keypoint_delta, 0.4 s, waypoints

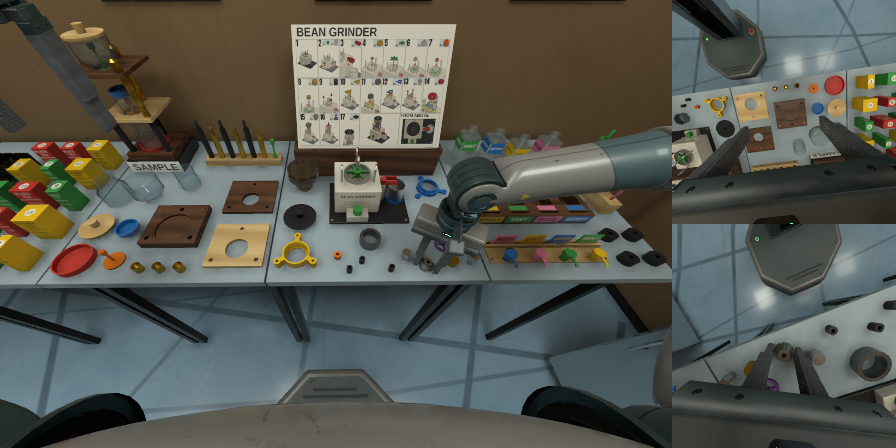R 224 531 291, 0 100 0, -87 0 49, 38. L -412 192 343, 0 100 0, -100 0 -1, 128. Base. Camera 543, 0 79 61, 100 0 0

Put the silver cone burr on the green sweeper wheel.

R484432522497501501505501497 L500500500 B500500500
